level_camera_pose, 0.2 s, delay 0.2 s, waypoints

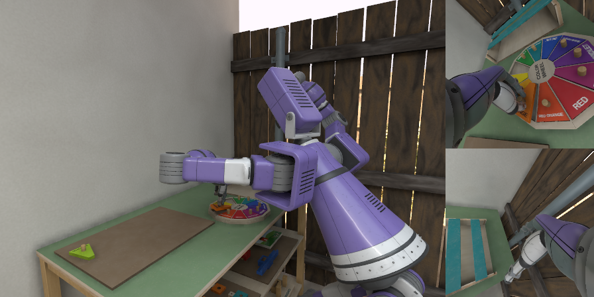R 350 33 1416, 0 100 0, -21 0 98, 96, tips 15 -12 123, 21 106 124, 4 106 125, -13 107 122. L -18 409 1091, -11 99 -4, -21 -7 -97, 8, tips 15 -34 124, 24 -56 125, 6 -57 125, -10 -41 63. Base. Camera 469, 0 14 99, 100 2 0
R588508604500600500479500598096t500500500i500500500m500500500r500500500 L495602523489599496479493403008t500500500i500500500m500500500r500500500 B500500500

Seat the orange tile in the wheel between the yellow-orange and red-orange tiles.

R587508604 L496605523490599498478496402005t500498499i499501500m500501500r500501501
